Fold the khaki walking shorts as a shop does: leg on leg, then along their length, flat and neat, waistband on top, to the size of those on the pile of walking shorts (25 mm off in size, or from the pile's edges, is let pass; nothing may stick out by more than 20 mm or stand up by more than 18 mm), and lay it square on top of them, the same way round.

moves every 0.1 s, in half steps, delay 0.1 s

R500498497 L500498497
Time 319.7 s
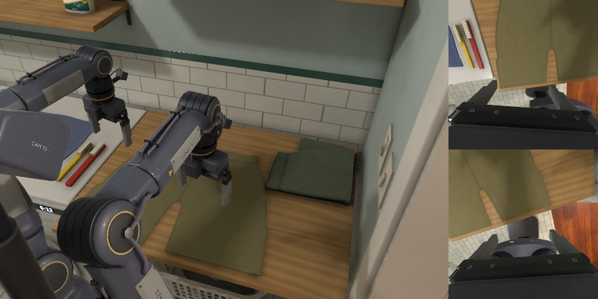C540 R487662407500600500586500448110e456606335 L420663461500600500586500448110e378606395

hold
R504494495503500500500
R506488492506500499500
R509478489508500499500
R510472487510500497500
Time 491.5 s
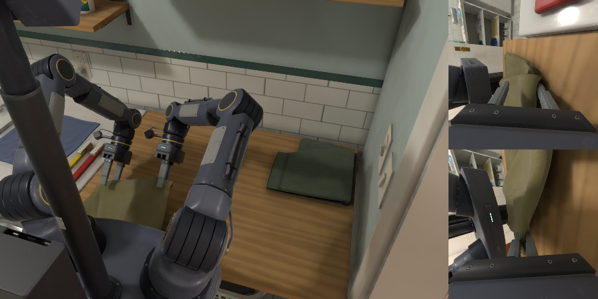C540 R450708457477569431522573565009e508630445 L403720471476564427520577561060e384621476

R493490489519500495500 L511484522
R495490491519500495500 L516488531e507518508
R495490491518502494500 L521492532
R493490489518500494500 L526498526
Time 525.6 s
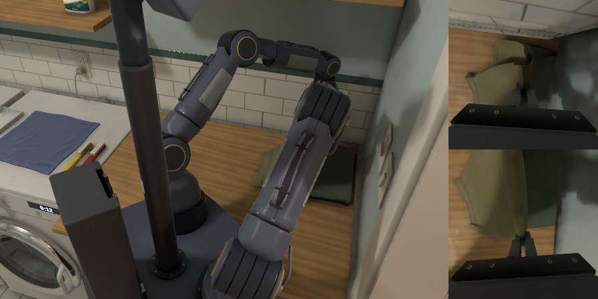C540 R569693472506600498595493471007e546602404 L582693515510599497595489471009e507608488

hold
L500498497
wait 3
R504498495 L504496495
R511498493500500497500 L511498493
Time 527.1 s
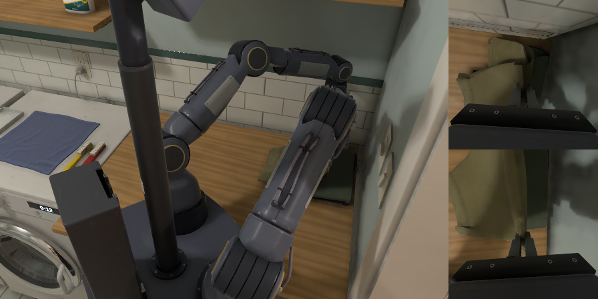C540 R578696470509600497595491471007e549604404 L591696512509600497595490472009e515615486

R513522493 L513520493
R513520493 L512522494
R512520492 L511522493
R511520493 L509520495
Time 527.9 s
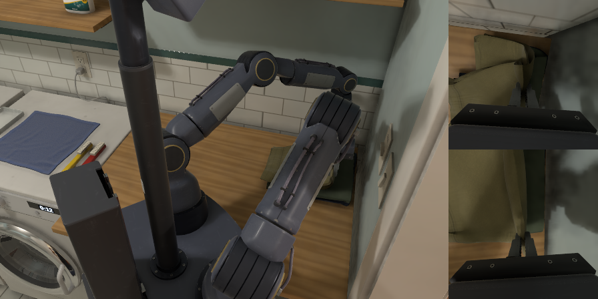C540 R583704468510599497595490471007e552608405 L596705511509600497595490472009e520622485

hold
hold
R500498497
hold
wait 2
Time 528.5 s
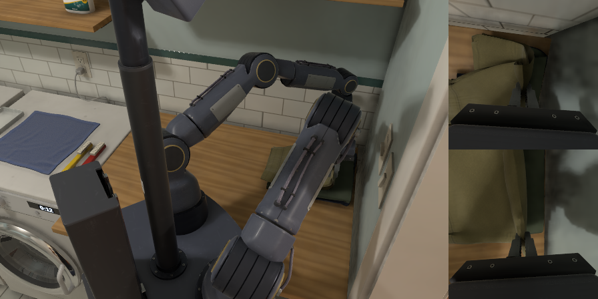C540 R583705468510599497595490471007e552609405 L596706511510600497595490472009e521623485

hold
L498498499
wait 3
R500496497500500497500 L500494497500500497500
R501492496499500494500 L501492496499500494500
R504488495498502493500 L502488494498500493500
R505486494496502492500 L503484492496502492500
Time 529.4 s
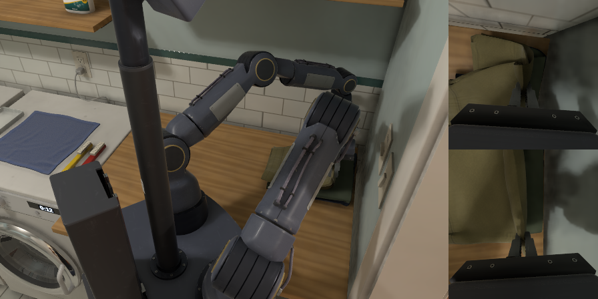C540 R584705468512599497595487471007e552608405 L597705510512599497595488472009e520622485

R505486494497500490500 L505484494497502490500
R505488494497500490500 L505486494499500492500
R505488494498500493500 L502488494498500493500
R504490495498500493500 L502490494
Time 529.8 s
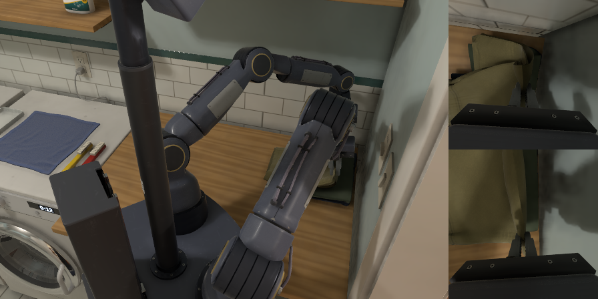C540 R585702467518598495594481471007e549607406 L598702510518598495594482472009e518619487

R501492496 L501492496498500496500
hold
R501496496 L500496497500500497500
R500498497498500499500
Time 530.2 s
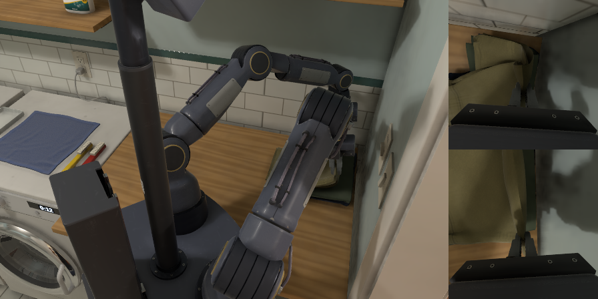C540 R585701467520598494594479472007e548606406 L598701509520598494594479472009e516618487

L500496497
hold
hold
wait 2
R500498497501500498513 L497498498500500500512
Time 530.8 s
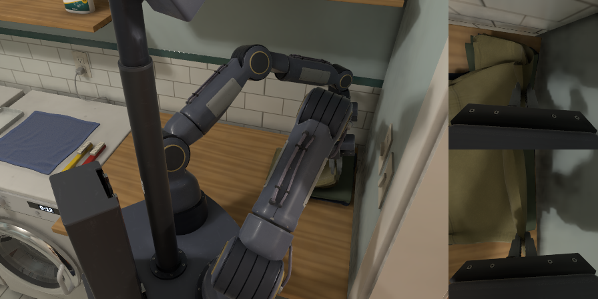C540 R585701467520598494594479472007e548606406 L598701509520598494594479472009e516618487

R501498496503502500533 L498498496500500500532
hold
R500498497500500500500
hold
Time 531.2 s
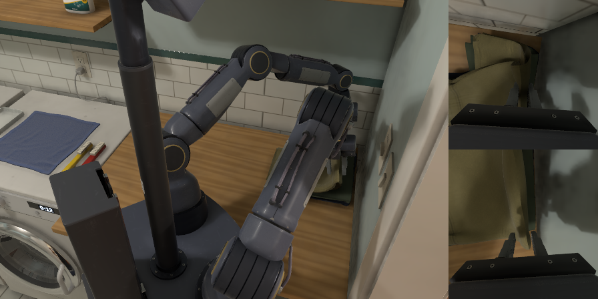C540 R586701466520598494593479471039e548606406 L598701509520598494594479472023e516618487

L498498499
hold
R500500497500500500520 L498498499502500501519
hold
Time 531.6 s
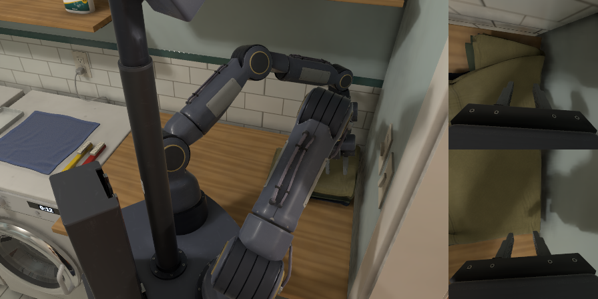C540 R585701467520598494593479471040e548606406 L598701509520598494594479472047e516618487

R500498497
hold
hold
hold
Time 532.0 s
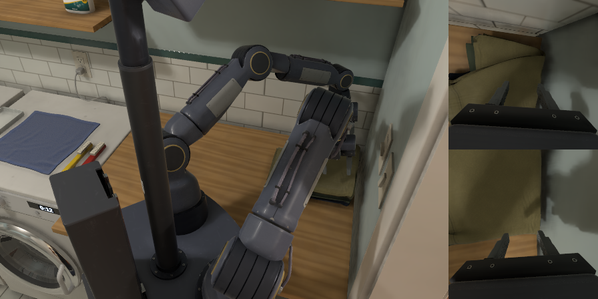C540 R586701467520598494593479471060e548606406 L598701509520598494594480472060e517618487

R498498499500500500518 L498498496500500500519
hold
hold
hold
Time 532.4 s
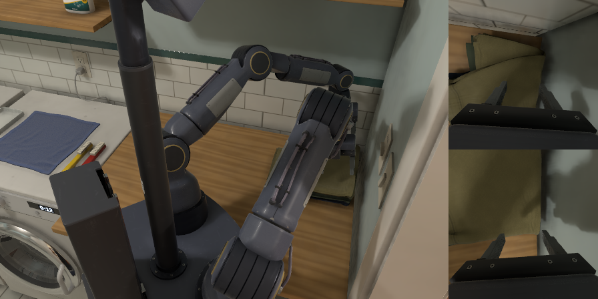C540 R586701467520598494593479471078e548606406 L598701509519598494594480472075e517618487

R498498496
R498492496 L498492499
R497484498 L498484499
R497474498 L497472498
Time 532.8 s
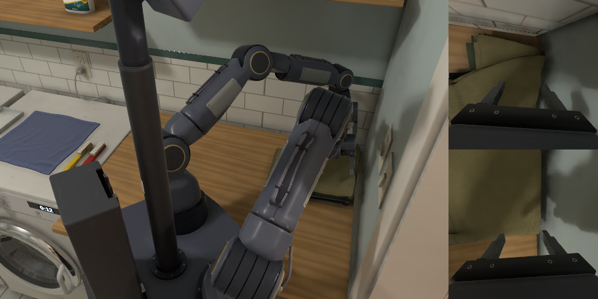C540 R585700467520598494593479471078e548606406 L598701509519598494594480472079e516618487

R496466499500500500489 L494464498500502500489
R492462501502500501500 L488462498
R483462502502500504482 L483462502500500503481
R476466504502500504500 L476466504502500504500e486488504
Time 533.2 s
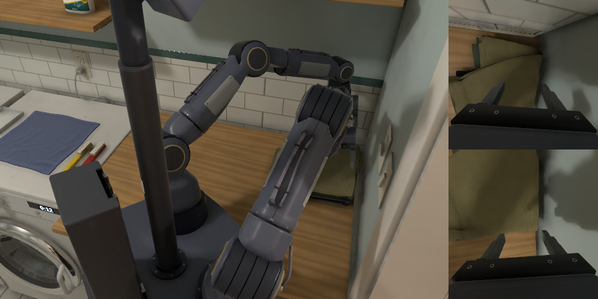C540 R584694467520598494594480471078e547603404 L597694510519598494593480471070e515615486

R475468506502500504476 L475470506502500504492
R474472507502500504500 L472472506501500506500
R473474504501500506497 L475474506502500507496
R478480503501500506500 L479478504
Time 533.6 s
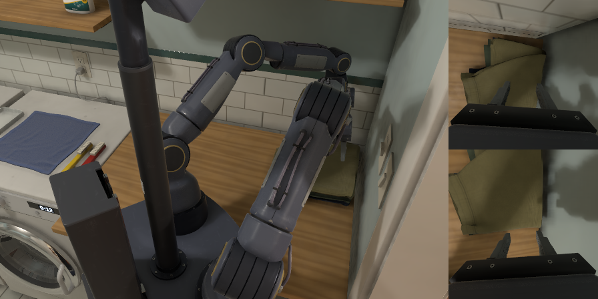C540 R580688468517598495594483471054e545601402 L592688511516598495594483471055e511611487

R483482502502500504500 L483482502502500504500
R489488501 L486486502
R492490501502500501500 L490490500
hold
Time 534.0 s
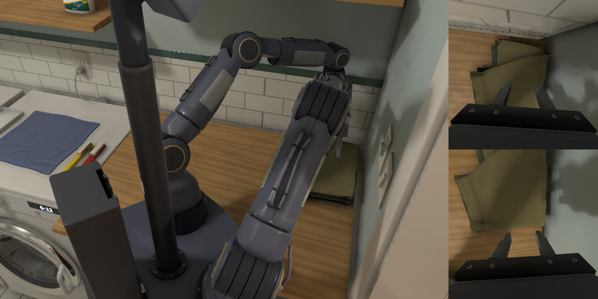C540 R576685469514599496595485471051e544599402 L589685512513599496595486471051e509609486

hold
L500498497
hold
R498500496500502500500
R498500496500508500500 L500500497501508498500
R500502497501516498500 L500502497503516500500
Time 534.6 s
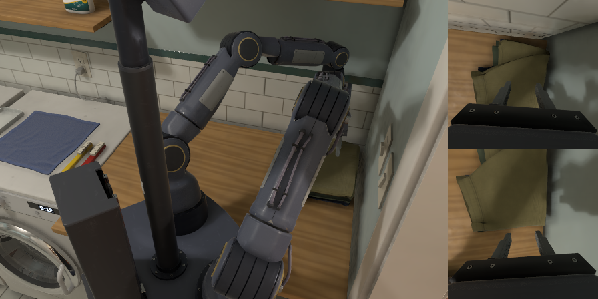C540 R576685470514599496594486470051e544599402 L588684512513599496595486471051e509609486

R501504498504526498500 L500504500504526498500
R501506498505534497500 L501506498504534498500
R501506498505536497500 L503506500505536497500
R503508500505536497503 L503508500505536497503
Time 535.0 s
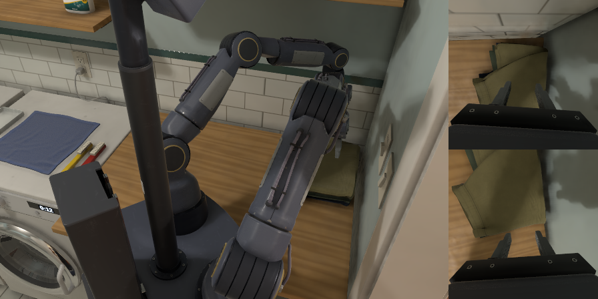C540 R576685470514599496590486458051e543599403 L589685512514599496590486458051e509609487

R505508497505538497500 L503508500505538497500
R507510498505540497500 L505510497505540497500
R507510498505538497500 L507508498505538497500
R507510498505536497504 L507510498505536497500
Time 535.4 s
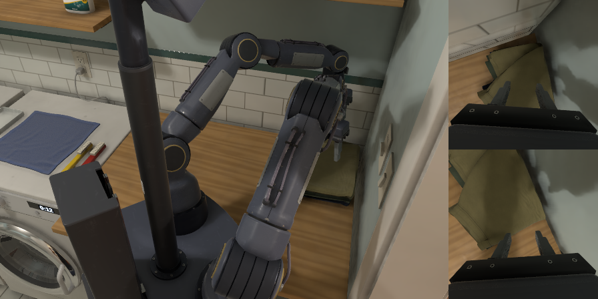C540 R577688470516599495572485432051e541600404 L590688513515599495572486432054e509611489

R508510496505536497500 L510510497504536495500
R510512497505536494500 L510512497505536494500
R510514497505538494500 L511512496507538495503
R510514497507538495500 L511512496507536495500
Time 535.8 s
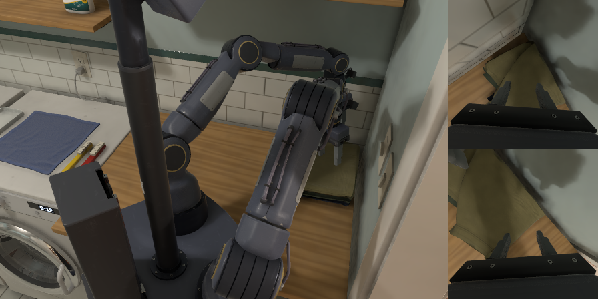C540 R579690470517598495552486415055e540601407 L592690513517598494552486415054e510614491

R514514496507538495500 L512514494507536495500
R515516497507536495504 L514516496505536494505
R515518497505536494500 L515518494506536492500
R518520497506536492505 L518520494506536492500
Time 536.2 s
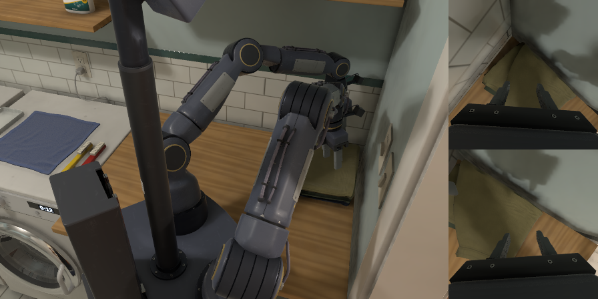C540 R582694470519598494527489404055e539603409 L595693512519598494527489405059e511617492

R521522496507536491500 L519520489506536492500
R524522496507534491500 L522522492507534491500
R525522494505530491500 L524522489507532491500
R529520495505526491500 L527520488506528489503
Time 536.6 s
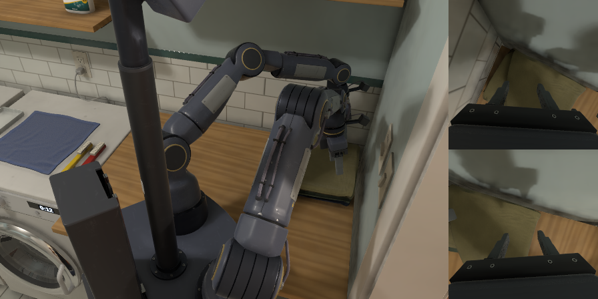C540 R586698470523597493501492400060e538607412 L599698511523597493501492400059e512621493

R531522494505524491500 L530520488505524491500
R532520495506522489503 L530520488505520491504
R531520494505518491500 L531520486505518491500
R531520494505518491505 L530520488505518491500
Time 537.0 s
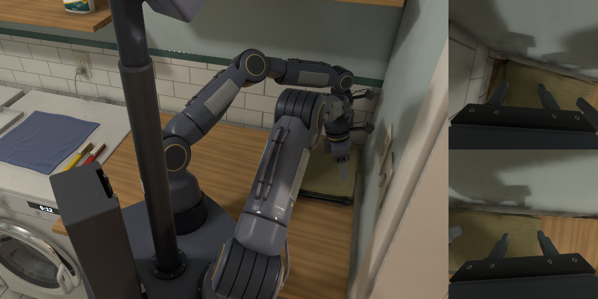C540 R591703469527596491485495401060e538611415 L604702510527596492485496401063e515626493

R528524494503516492500 L527522488503516492500
R524526496502512494500 L522524489502512494500
R515530494501506496500 L513530493501506496500
R507532495 L507534495
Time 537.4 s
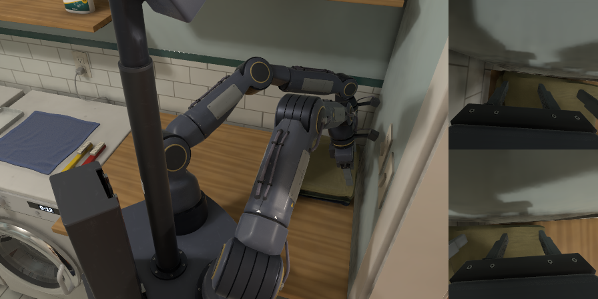C540 R598708469532594490472499404065e539616418 L611708508532594491472500404063e519632492

R502534494 L502532497
R502530497 L500530497500500500500
R500526497 L500526497
R500522497 L500522497
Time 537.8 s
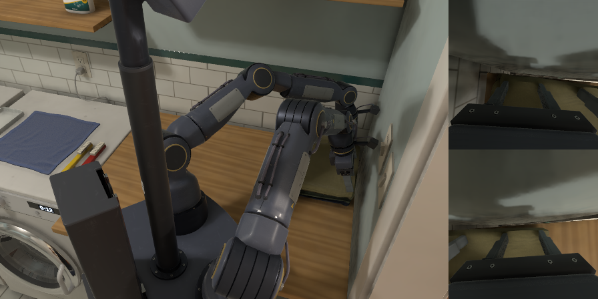C540 R600715468533594490471500404065e540619420 L612715507532594490471500404063e520637492

R500514497 L500514497
R500510497 L498508499
hold
hold
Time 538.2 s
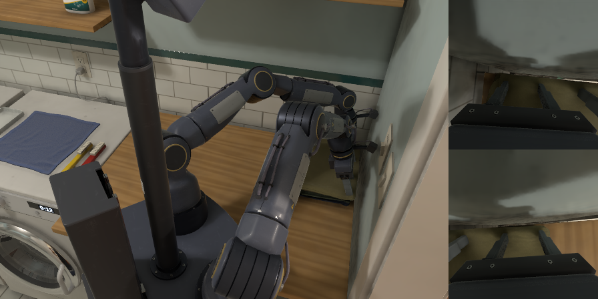C540 R600718468533594490471500404065e540621420 L612718507533594490471500404063e521639492

hold
hold
R498496496 L497492498
R498486496 L497484498
R495476496 L497472498
